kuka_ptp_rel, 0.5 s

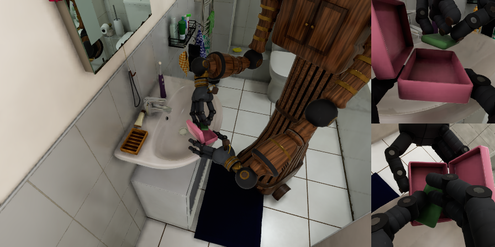R joints 9 -3 102 40 -84 1, 570 -65 125, 37 67 -64, 91 -10 41, 0, tips 0 -16 145, 23 1 146, 0 1 146, -23 18 147. L joints 33 -3 34 84 -88 -27, 590 -25 74, -3 -100 -7, -100 3 -8, 60, tips 0 41 145, 23 -78 145, 0 -36 146, -23 -78 145. Torso joints 913. Camera 970 405 818, -36 -55 -75, -82 56 -3

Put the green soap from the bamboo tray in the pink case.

R: PTP_REL {A1 0.38, A2 -0.95, A3 -3.78, A4 -0.89, A5 2.52, A6 -4.01}
L: PTP_REL {A1 -0.10, A2 -0.02, A3 0.16, A4 -0.04, A5 -0.06, A6 0.06}
L: GRIP(44.9)
L: SET_middle({middle_x 0.0, middle_y -0.1, middle_z 0.9})
